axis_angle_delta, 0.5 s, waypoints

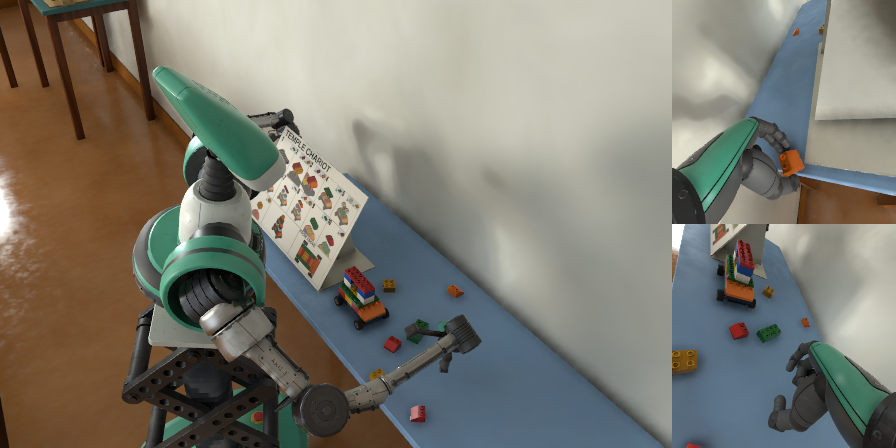R 537 -124 78, -1 -1 -100, 18 98 -1, 24, tips 16 19 106, 17 74 108, 7 43 74, -10 40 66, -22 40 59. L 243 654 24, -8 -16 -98, -89 45 0, 41, tips 15 -18 124, 23 -75 125, 6 -74 126, -10 -40 66, -21 -39 59. Base. Camera 190 -1113 1285, 7 78 -63, 100 -7 3

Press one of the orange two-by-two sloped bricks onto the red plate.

right gripper: 2.4; thumb: 0.0 0.0 0.0; index: -0.1 0.1 0.1; middle: 0.0 0.0 0.0; ring: 0.0 0.0 0.0; little: 0.0 0.0 -0.1
left position: 0.0 -0.1 -0.9; rotation: 0.71 -0.66 0.23 0.1; gripper: 2.5; thumb: 0.0 -0.8 0.0; index: 0.0 0.8 0.0; middle: 0.0 1.1 0.0; ring: 0.0 0.0 -0.1; little: 0.1 0.0 -0.1
base: 0.0 0.0 0.0
